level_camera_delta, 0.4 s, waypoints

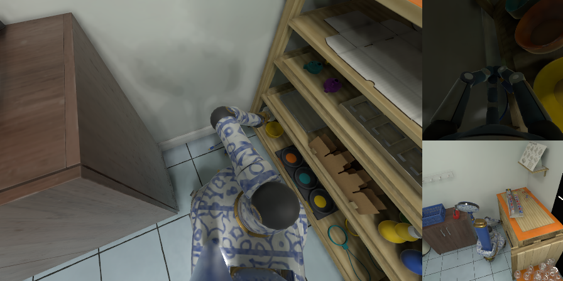R 407 853 651, 66 43 62, -22 89 -39, 0, tips 0 -5 148, 5 4 149, -6 4 149. Base. Head 3 63. Camera 1014, 0 89 46, 100 0 0

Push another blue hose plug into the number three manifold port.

R407450417519506500515t500516490i479487484m521488485 B500500500 E499500
